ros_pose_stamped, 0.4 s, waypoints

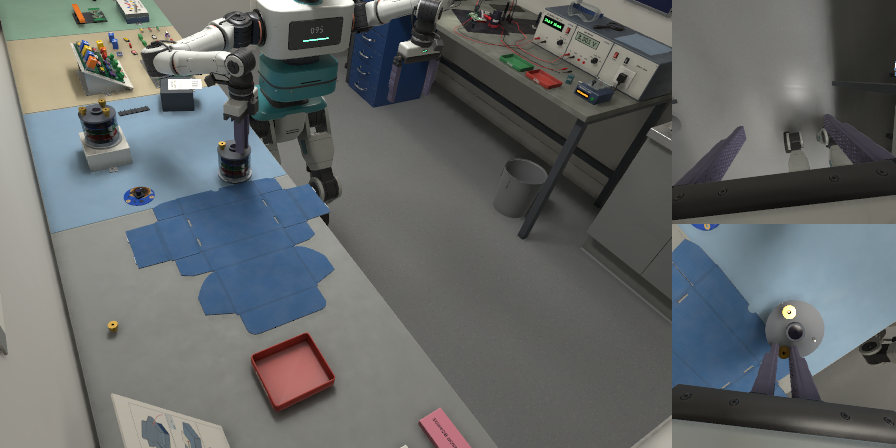R 421 -379 121, 0 0 -100, -69 72 0, 18. L 490 156 235, 0 0 -100, 0 -100 0, 128. Base. Camera 1540 -822 948, -59 44 -68, 50 86 11
right_pose: {position: {x: 0.4213, y: -0.3790, z: 0.1211}, orientation: {x: 0.373, y: -0.928, z: -0.001, w: 0.002}}
right_gripper: {position: 0.0175}
left_pose: {position: {x: 0.4901, y: 0.1556, z: 0.2347}, orientation: {x: 1.000, y: 0.001, z: 0.000, w: 0.001}}
left_gripper: {position: 0.1280}
base: {forward: 0.0000, left: 0.0000, turn_left: 0.000}

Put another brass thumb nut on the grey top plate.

right_pose: {position: {x: 0.4221, y: -0.3794, z: 0.1196}, orientation: {x: -0.065, y: -0.998, z: -0.001, w: 0.001}}
right_gripper: {position: 0.0000}
left_pose: {position: {x: 0.4903, y: 0.1562, z: 0.2346}, orientation: {x: 1.000, y: 0.001, z: 0.000, w: 0.000}}
base: {forward: -0.0003, left: 0.0000, turn_left: 0.000}
